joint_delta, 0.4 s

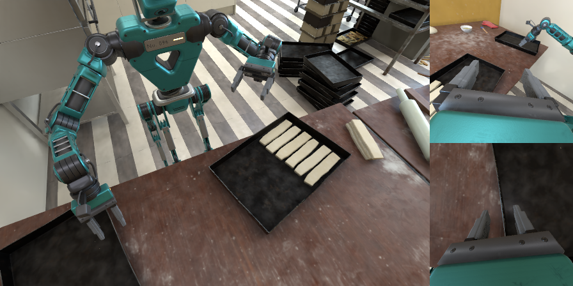R joints 47 46 -31 84 -129 79 1, 601 -358 877, 50 5 -86, 24 -97 9, 52. L joints 9 49 10 134 -93 59 -16, 417 180 1045, 59 -76 -28, -79 -61 -4, 94. Torso joints 141. Camera 895 -137 1508, -56 22 -80, 41 91 -3

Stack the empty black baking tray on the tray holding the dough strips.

R494495497487496485494489 L500500500500500500500500
